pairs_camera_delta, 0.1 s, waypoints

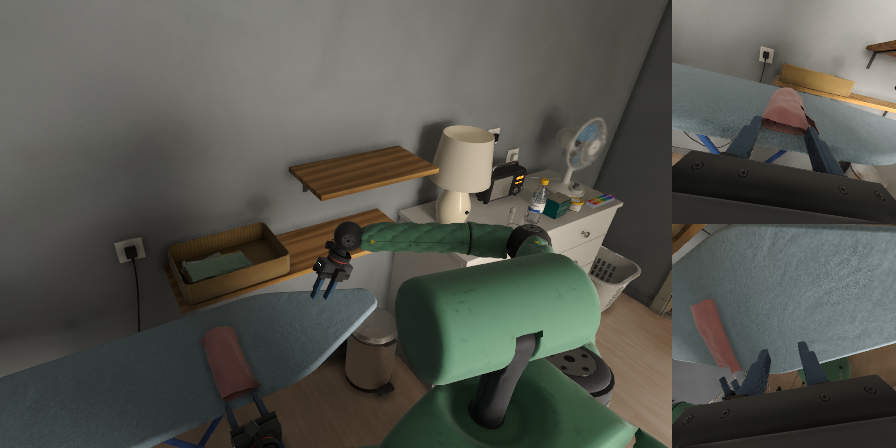R -47 216 1318, -41 87 29, 76 15 63, 39. L -234 451 1080, -51 -43 75, 86 -23 45, 60. Base. Camera 975, 4 -85 -53

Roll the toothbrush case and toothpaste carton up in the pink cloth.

R: position x=+0 y=+1 z=+1 rotation rx=+0.3 ry=+0.5 rz=-0.1 | L: position x=+1 y=+6 z=+2 rotation rx=+1.4 ry=-0.3 rz=+0.6 grip=+3 | base forward=+0 left=+0 turn_left=+0.0
